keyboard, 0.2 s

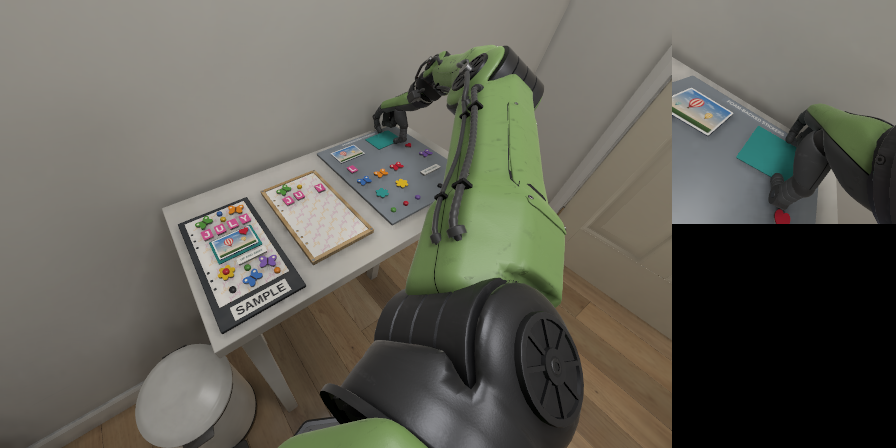R 144 436 720, -9 99 -6, -59 0 81, 33, tips 16 12 113, 16 77 113, 7 44 66, -10 41 58. Base. Head -51 48. Camera 439, 0 74 67, 100 0 0

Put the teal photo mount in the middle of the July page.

> r6 w1 x15 middle 0 0 -3 ring 0 1 -2
